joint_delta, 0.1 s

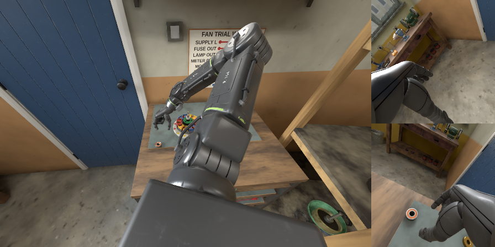R joints 29 121 -72 109 -10 33 109, 299 -488 953, -7 27 -96, 97 24 -1, 28, tips 12 11 105, 13 67 105, 5 36 62, -8 34 56, -18 33 50. L joints -30 128 25 121 78 -44 66, 504 262 1066, 0 0 -100, -100 0 0, 81, tips 13 10 103, 18 -89 104, 3 -90 105, -11 -90 102, -24 -88 86. Torso joints 730. Base. Head -75 43. Camera 73 -81 1406, 19 -71 -68, -97 -26 0

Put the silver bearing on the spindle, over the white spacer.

R470449515530485412507501t500500500i500500500m500500501l500499501 L501499500500500500500500 B500500500 E500500
